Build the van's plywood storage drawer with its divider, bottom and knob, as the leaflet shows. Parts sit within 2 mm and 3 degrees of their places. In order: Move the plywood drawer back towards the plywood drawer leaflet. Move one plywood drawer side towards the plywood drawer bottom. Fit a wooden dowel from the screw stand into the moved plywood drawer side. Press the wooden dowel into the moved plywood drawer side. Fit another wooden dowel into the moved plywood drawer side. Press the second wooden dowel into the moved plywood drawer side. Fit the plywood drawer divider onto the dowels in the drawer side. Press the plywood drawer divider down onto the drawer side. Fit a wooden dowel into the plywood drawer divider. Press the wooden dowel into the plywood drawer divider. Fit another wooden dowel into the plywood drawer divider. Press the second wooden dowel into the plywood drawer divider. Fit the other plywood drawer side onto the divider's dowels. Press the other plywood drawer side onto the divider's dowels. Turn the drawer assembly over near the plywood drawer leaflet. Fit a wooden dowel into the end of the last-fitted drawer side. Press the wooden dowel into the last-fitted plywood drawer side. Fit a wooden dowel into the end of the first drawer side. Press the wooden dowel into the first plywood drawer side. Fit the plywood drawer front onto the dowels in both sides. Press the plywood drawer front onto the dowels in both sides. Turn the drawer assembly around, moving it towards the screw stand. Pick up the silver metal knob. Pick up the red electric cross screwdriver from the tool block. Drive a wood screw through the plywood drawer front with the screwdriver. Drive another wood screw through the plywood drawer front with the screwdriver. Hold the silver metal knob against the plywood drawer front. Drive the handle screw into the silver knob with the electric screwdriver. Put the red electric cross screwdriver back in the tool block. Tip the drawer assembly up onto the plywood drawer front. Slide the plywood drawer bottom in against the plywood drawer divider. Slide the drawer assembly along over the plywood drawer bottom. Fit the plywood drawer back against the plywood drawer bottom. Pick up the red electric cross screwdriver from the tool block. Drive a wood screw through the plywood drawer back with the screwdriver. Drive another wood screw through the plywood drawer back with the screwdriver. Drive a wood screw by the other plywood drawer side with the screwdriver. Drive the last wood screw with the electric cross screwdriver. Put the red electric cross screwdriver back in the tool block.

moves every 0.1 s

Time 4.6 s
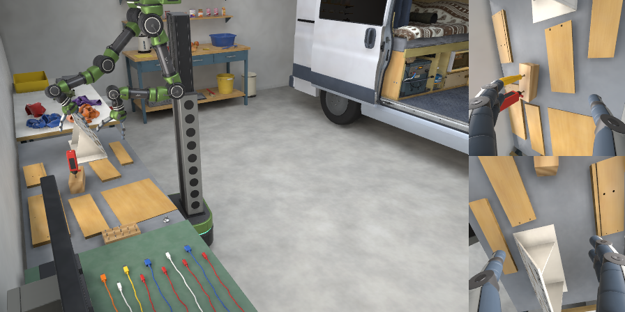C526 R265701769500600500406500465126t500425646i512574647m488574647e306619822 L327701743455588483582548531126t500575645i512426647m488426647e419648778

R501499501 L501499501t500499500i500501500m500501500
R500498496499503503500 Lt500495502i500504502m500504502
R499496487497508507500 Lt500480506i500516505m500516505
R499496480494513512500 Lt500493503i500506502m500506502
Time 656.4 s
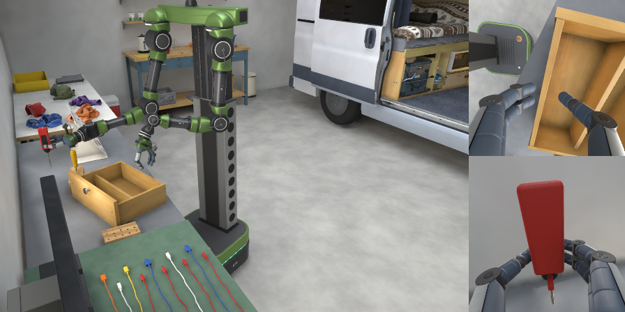C526 R263692685406509466466500594035t500475644i512526646m488527646e378670769 L389718676498600506441503419035t500527645i512475647m488474647e482674716

L501499501 B505482561
B506480567
B506478572
B507477575
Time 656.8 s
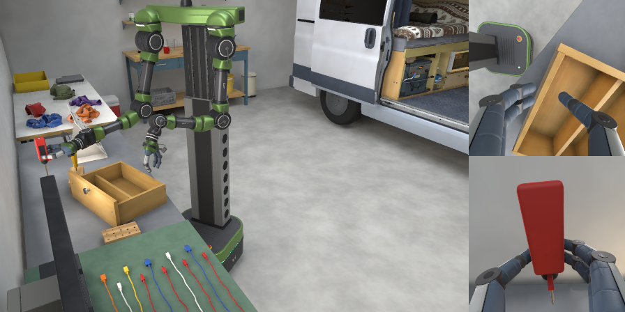C526 R277692648416508446446500584035t500475644i512526646m488527646e370670756 L402718667497600505460503408035t500527645i512475647m488474647e483674725

B507476578
B508476580
B508476581
B508476581
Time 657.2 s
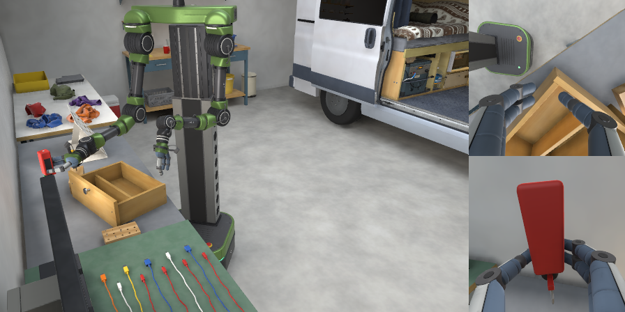C526 R300692611432509428427500569035t500475644i512526646m488527646e365670739 L416718660496600504484503401035t500527645i512475647m488474647e482674737

B507476580
B507476579
B507477576
B507478572
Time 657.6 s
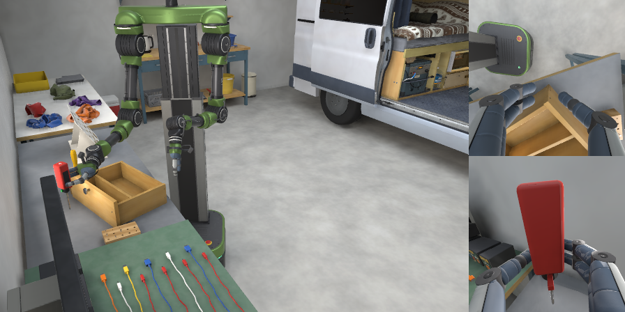C526 R331692582451509413413500549035t500475644i512526646m488527646e364670722 L433718658495600503508503400035t500527645i512475647m488474647e478674748

B506480567
Rt500541478m500462482 B505482562
B505483556
R501497502500500500500 B504485549
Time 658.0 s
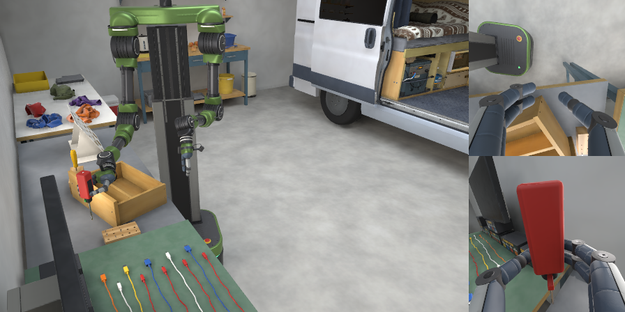C526 R361692564469509405405500532035t500475644i512526646m488527646e366670708 L446718658494600502527503404035t500527645i512475647m488474647e473674755

B503487542
B503490534
B502492526
B501495517
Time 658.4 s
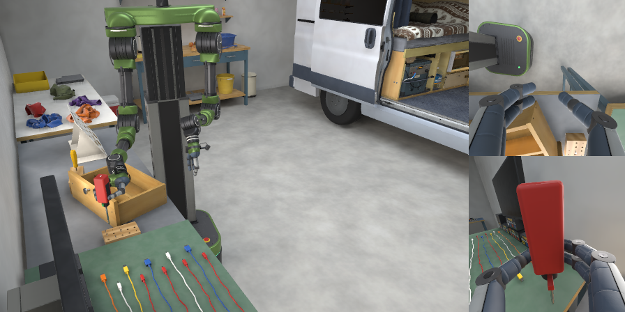C526 R379692557479509403402500521035t500475644i512526646m488527646e368670700 L453718660494600501537503407035t500527645i512475647m488474647e469674759

B501497509
hold
hold
hold
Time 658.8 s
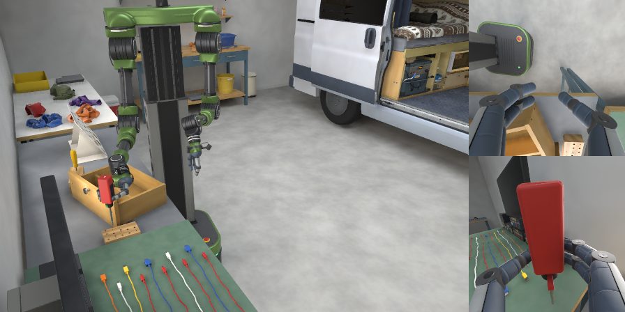C526 R381692556481509402402500520035t500475644i512526646m488527646e368670699 L454718660494600501539503408035t500527645i512475647m488474647e469674759

R500501502 L500502501
R500508501e500509499 L500509501e500509499
R500517501e500518499 L500518501e500518499
R501524501e500525499 L501525502e500525499
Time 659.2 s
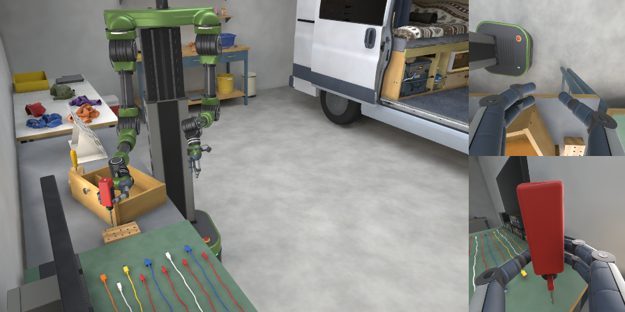C526 R381696556481509402402500520035t500475644i512526646m488527646e368673699 L454722660494600501539503408035t500527645i512475647m488474647e469676759

R501524501e500526499 L501525501e500526499
R501519501e500523500 L501520501e500523499
Re500514500 L500511501
R500502502
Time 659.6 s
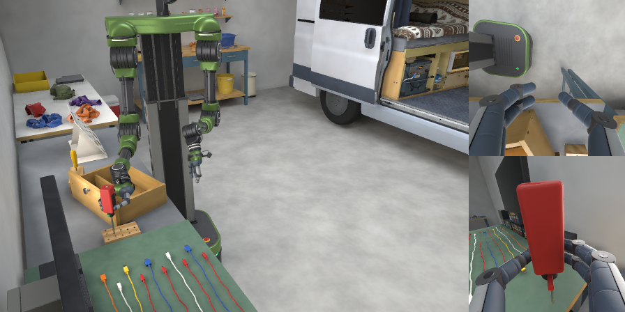C526 R381703556481509402402500520035t500475644i512526646m488527646e368681699 L454729660494600501539503408035t500527645i512475647m488474647e469684759

hold
hold
hold
hold
R497498510
